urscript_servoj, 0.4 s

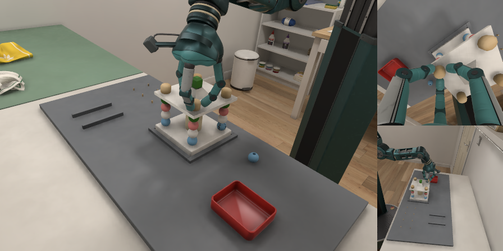R joints -42 18 87 17 -68 153, 407 329 157, 0 -1 -100, -39 -92 1, 27, tips 0 -21 152, 19 11 152, -19 11 152. Torso joints 836. Base. Camera 425 835 429, -1 -83 -56, -100 -2 5
servoj([-0.7264, 0.3106, 1.5140, 0.2952, -1.1953, 2.6775])
rq_move(209)
set_thumb([0.000, -0.021, 0.152])
set_index([0.019, 0.011, 0.152])
set_middle([-0.019, 0.011, 0.152])
set_torso([0.836])
set_base([0.000, 0.000, 0.0000])

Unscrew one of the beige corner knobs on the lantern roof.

servoj([-0.7401, 0.2992, 1.5292, 0.2320, -1.1638, 2.7913])
rq_move(243)
set_thumb([0.000, -0.013, 0.150])
set_index([0.009, 0.005, 0.148])
set_middle([-0.009, 0.005, 0.148])
set_base([0.000, 0.000, 0.0002])
